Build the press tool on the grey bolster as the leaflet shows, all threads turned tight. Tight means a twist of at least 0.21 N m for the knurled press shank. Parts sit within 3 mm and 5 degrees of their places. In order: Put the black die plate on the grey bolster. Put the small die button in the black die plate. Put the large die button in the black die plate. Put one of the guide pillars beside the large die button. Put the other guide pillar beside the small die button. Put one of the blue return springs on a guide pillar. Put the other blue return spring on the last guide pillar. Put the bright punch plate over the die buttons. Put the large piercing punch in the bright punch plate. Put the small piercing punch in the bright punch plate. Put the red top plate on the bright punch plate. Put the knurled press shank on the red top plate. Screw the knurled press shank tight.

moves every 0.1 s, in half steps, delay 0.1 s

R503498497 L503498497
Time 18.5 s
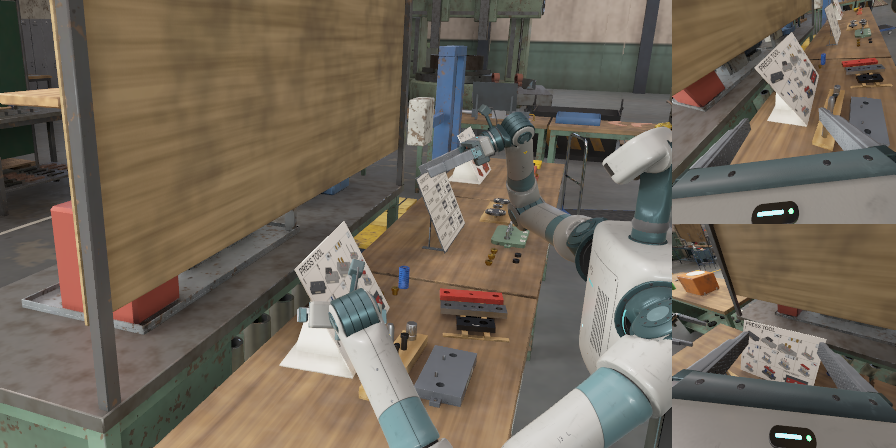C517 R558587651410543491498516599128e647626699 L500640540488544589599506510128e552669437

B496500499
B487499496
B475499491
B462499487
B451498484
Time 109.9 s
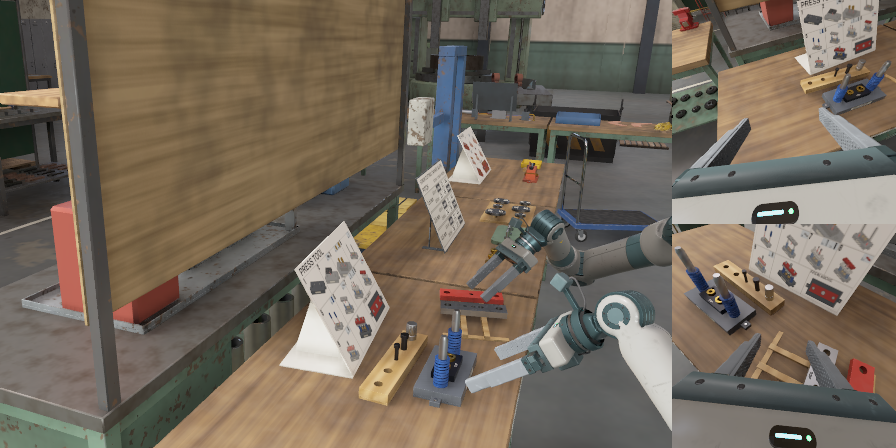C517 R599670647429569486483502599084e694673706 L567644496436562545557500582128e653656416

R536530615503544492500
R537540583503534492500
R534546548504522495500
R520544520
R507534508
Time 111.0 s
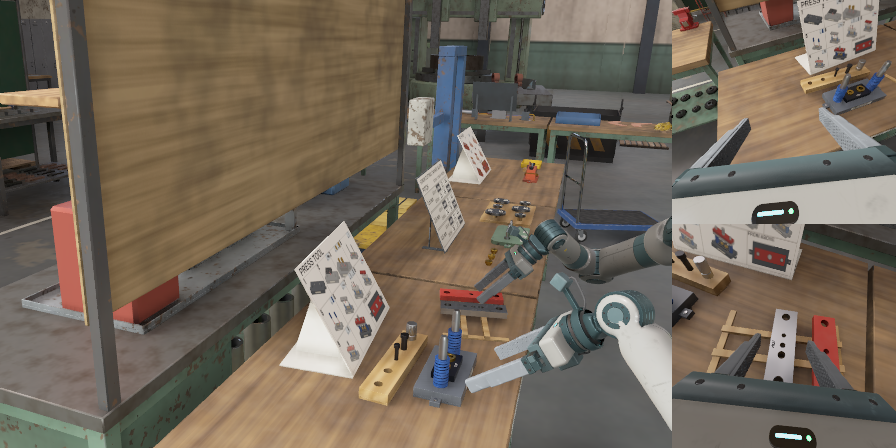C517 R606682669432573510514500599084e709673710 L567643496436562544557500582128e653656416

hold
R501498498
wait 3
R497510500
R492522501
R483542502
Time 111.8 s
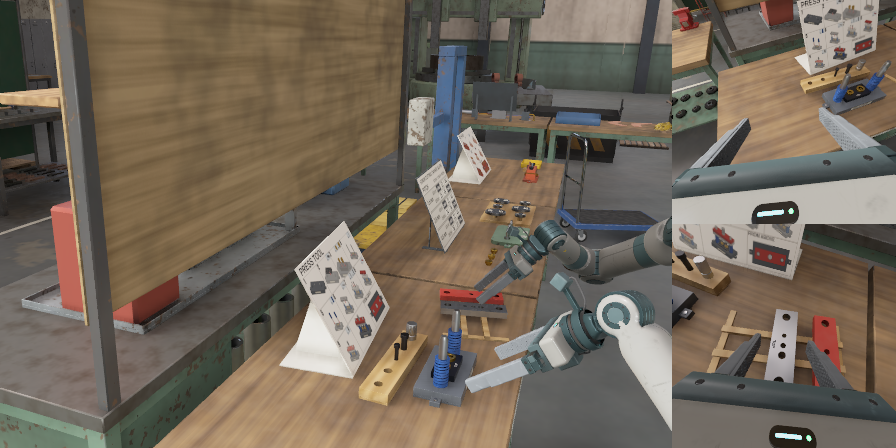C517 R606683669432573510514500599084e709674710 L567643496436562544557500582128e653656416

R478554503
R479554504
R485542504
R493524502
hold
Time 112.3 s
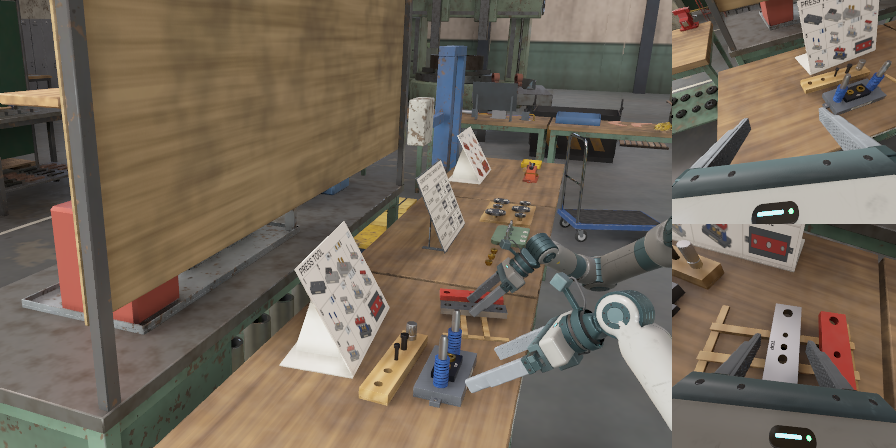C517 R601693670433573510514500599084e711679707 L567644496436562544557500582128e653656416

hold
R500498500
R500498500500500500460
R500498500500500500460
R503498500500500500460
R503498500500500500460
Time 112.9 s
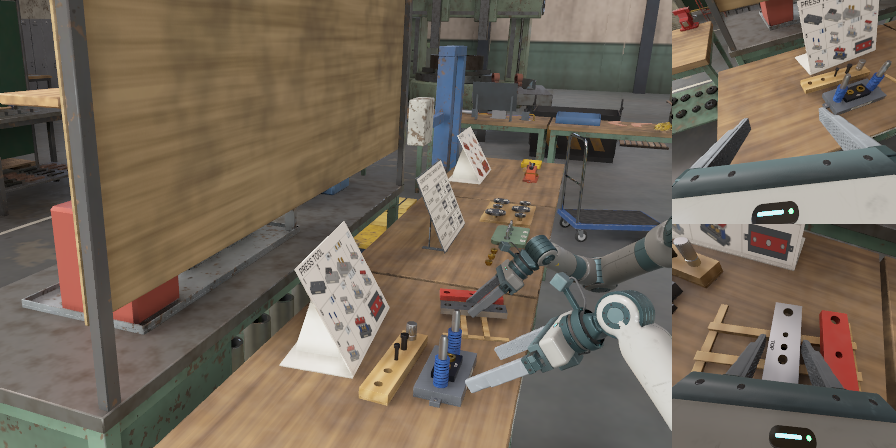C517 R601694670433573510514500599055e711679706 L567644496436562544557500582128e653656416

R503498500500500500490
R503498500500500500490
R503498500500500500490
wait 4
R503488500
R504474498
R510450487500494500500
R514426475500486503500
R517418455502474504500
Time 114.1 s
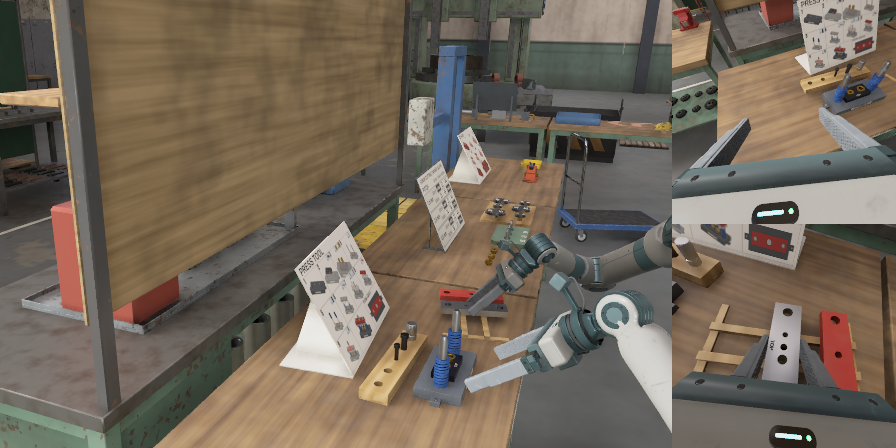C517 R601692669434574509514500599056e709678707 L567644496436562544557500582128e653656416

R519416439500464503500
R514420422500458503500
R509426416499456504500
R504432405499454504500
R503434400499454504500
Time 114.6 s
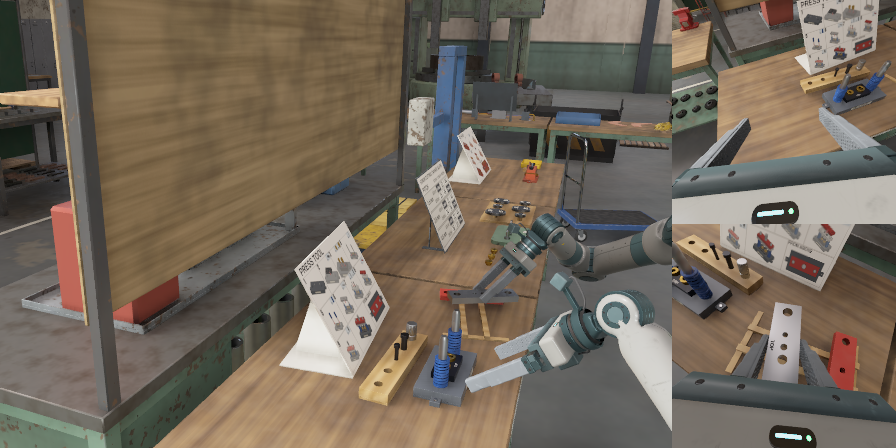C517 R604677656433574492488500599056e703671710 L567643496436562544557500582128e653655416

R502434391500454503500
R503436387500454503500
R506436384500454503500
R507438382498454503500
R507440382498454503500
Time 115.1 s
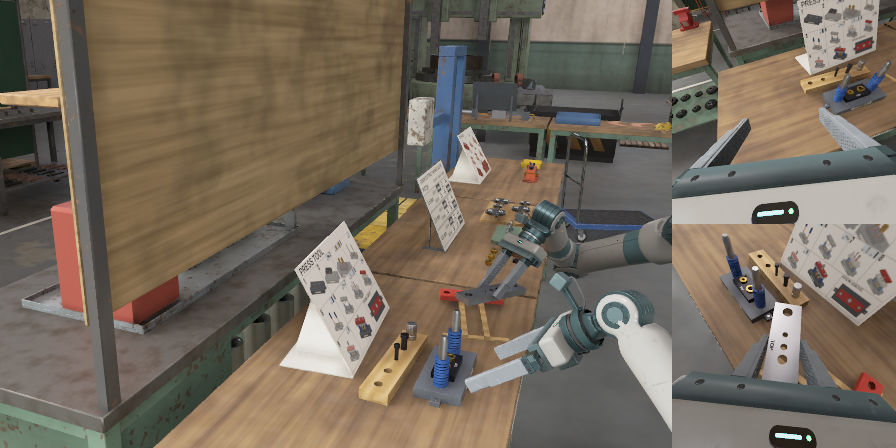C517 R604666633440574470455500589056e686668706 L567644496436562544557500582128e653655416

R503444384498454503500
R495446388498454503500
R484448395499456502500
R469452401499456502500
R456456409499456502500
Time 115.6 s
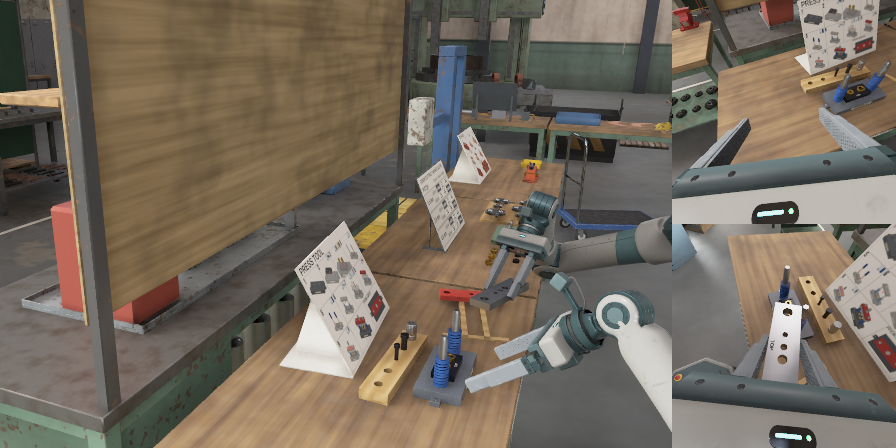C517 R603656609454574451427501569056e665664696 L567644496436562544557500582128e653655416

R444462415498456503500
R434470422498458503500
R430484437498466503500
R432498451498478503500
R449510471498488503500
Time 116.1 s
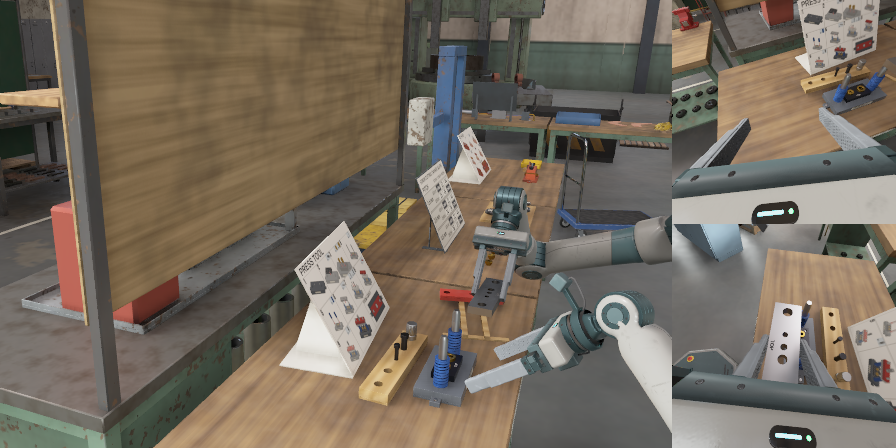C517 R590650590473574438409501541056e647658681 L567644496436562544557500582128e653655416

R469512484
R487508498499500502500
hold
hold
hold
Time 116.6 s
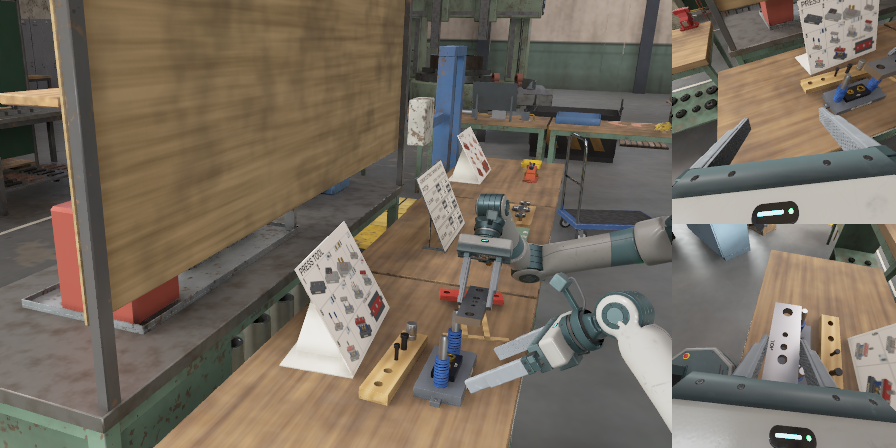C517 R583654586475573437407500537056e644659676 L567644496436562544557500582128e653655416

hold
hold
R505490504
hold
R506490505
hold
R505490504
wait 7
R494490498
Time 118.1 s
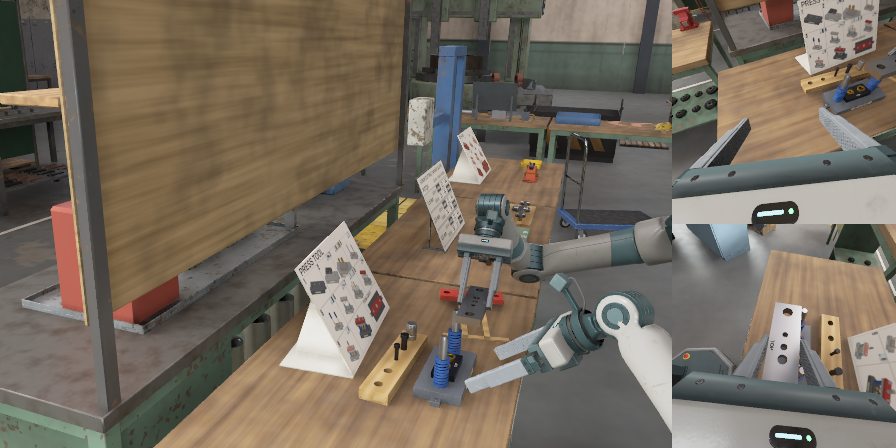C517 R583654586475573437407500537056e644659676 L567644496436562544557500582128e653655416

R483492492
R461492483
R441496475
R433500472499500502500
R441510475e472498454
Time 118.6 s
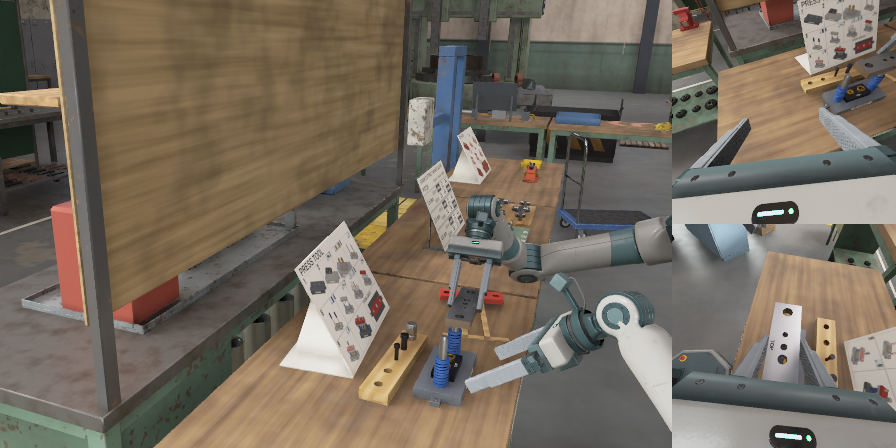C517 R575654582476573437407500536056e641657672 L567644496436562544557500582128e653655416

R464514485e487510468
R484516495e498514483
R499518502e505516496
R505522504e508518499
R505532504e512522501
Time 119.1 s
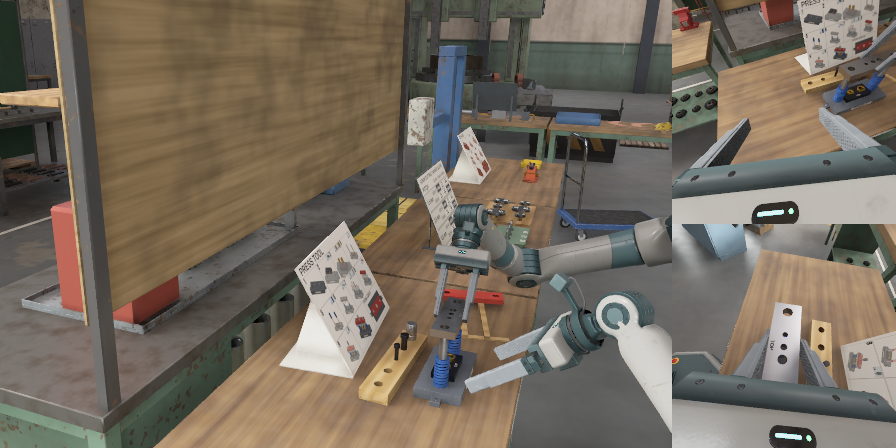C517 R568660579475573437407500537056e638659666 L567644496436562544557500582128e653655416

R503540502
R503548502
R505548504
R505538504
R505526504
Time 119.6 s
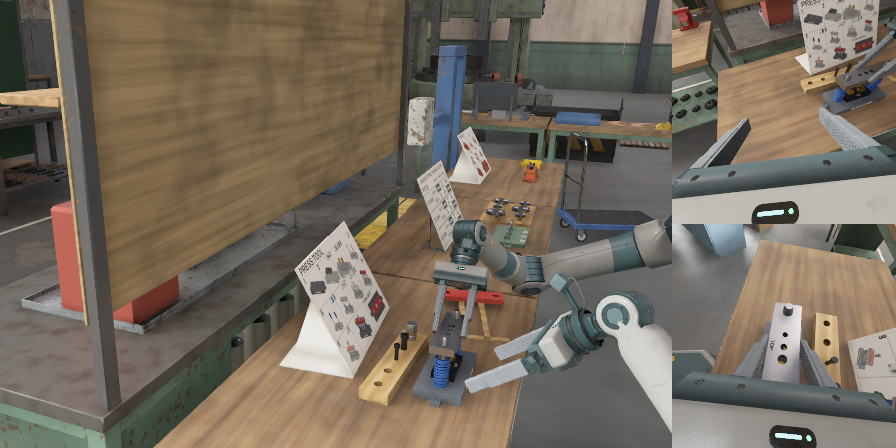C517 R568671579475573437407500536056e642665667 L567644496436562544557500582128e653655416

R503508502
hold
hold
R504498501500500500518
hold
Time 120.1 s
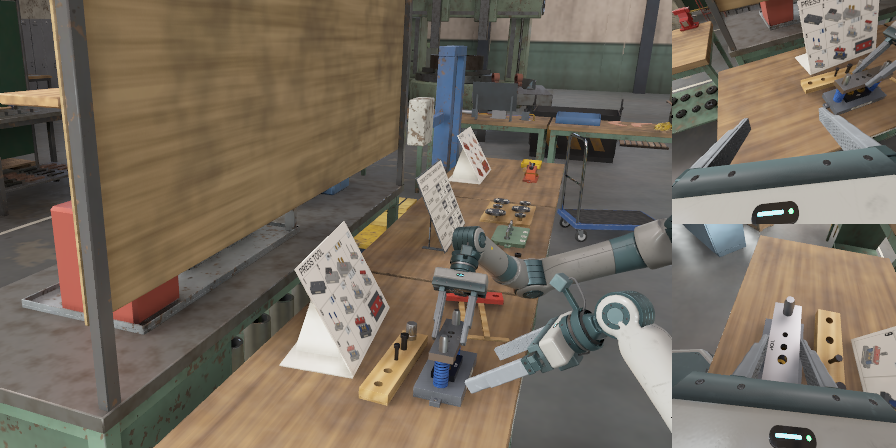C517 R568674579475573436407500537065e643667667 L567644496436562544557500582128e653655416

hold
hold
hold
R504492505
R503480510
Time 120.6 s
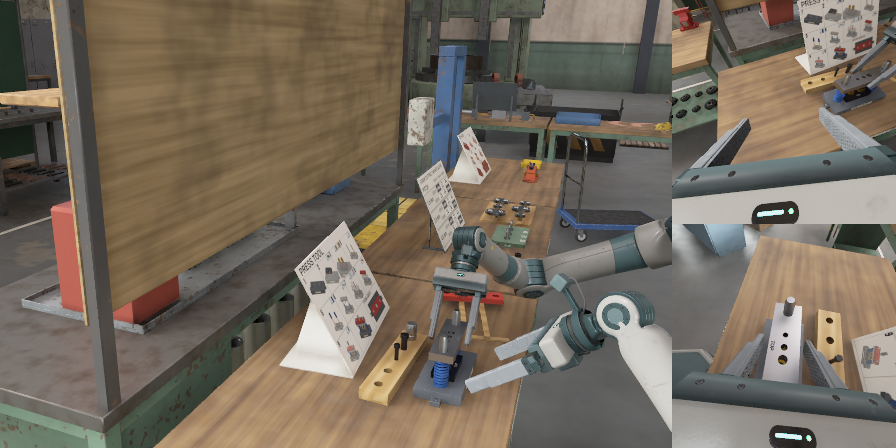C517 R568674579475573437407500537074e643667667 L567644496436562544557500582128e653655416

R495458516
R480446523500504500489
R451446541500512500500
R425456559500520500488
R414472580500528500500
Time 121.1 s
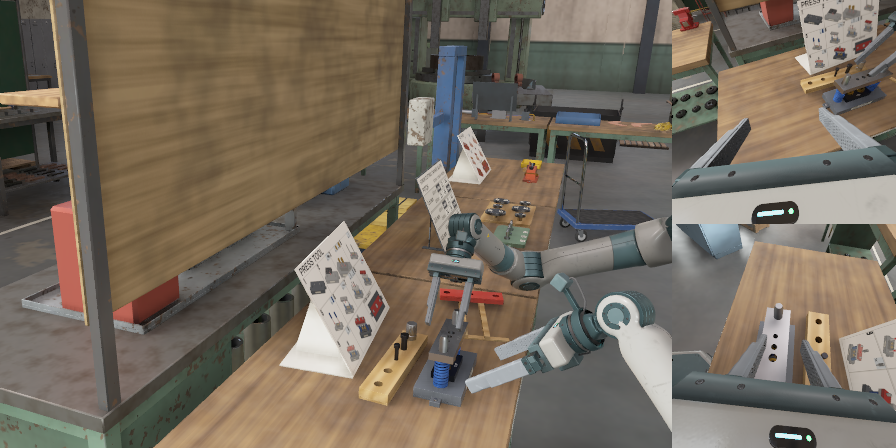C517 R563665584473573438408500540052e641662668 L567644496436562544557500582128e653655416

R417486595499532502497
R437502606499532502500e512494527
R457516606500528503500e524510531
R481532578502520501500
R493542545
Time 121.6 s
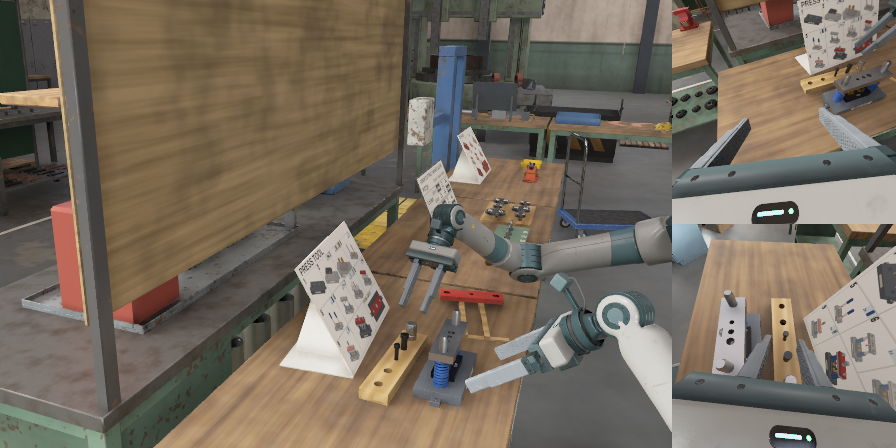C517 R548665605460573445419500559048e641657673 L567644496436562544557500582128e653655416

R499538514
R498530499
R500516497
hold
R502500501
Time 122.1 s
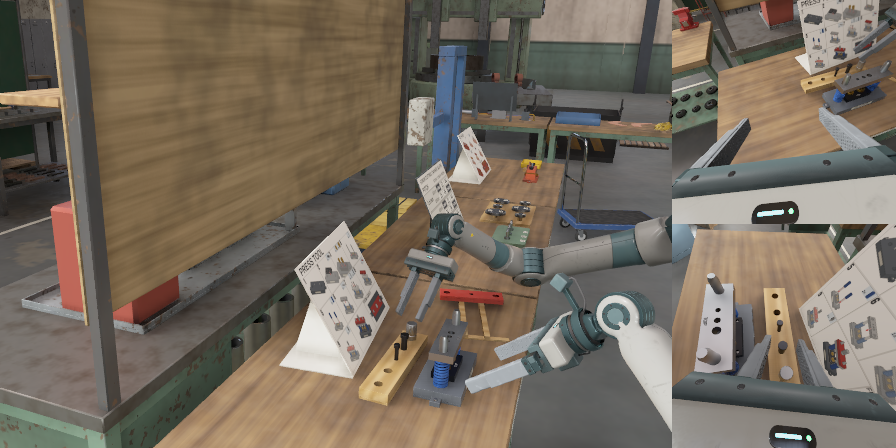C517 R547672607458573446421500561048e644661674 L567644496436562544557500582128e653655416

hold
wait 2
R500506497
R498518493
R492536487
R488546483
